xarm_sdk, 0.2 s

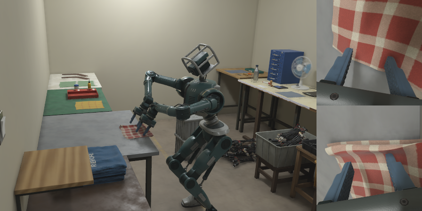R 519 -104 833, 52 1 -85, -85 0 -52, 51. L 518 83 834, 53 0 -85, -85 2 -53, 51. Base. Camera 1027 2000 1639, -30 -91 -29, -95 31 2
right.set_servo_cartesian([518.9, -103.8, 832.6, -148.6, 0.6, -89.9])
right.set_gripper_position(392)
left.set_servo_cartesian([518.4, 82.7, 833.9, -148.2, 0.5, -91.2])
left.set_gripper_position(394)
base.move(0.0, 0.0, 0.0)

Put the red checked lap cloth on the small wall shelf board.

right.set_servo_cartesian([516.6, -103.5, 831.6, -148.6, 0.6, -89.9])
right.set_gripper_position(394)
left.set_servo_cartesian([518.4, 82.7, 832.9, -148.2, 0.5, -91.1])
left.set_gripper_position(396)
base.move(-0.1, 0.0, 0.0)
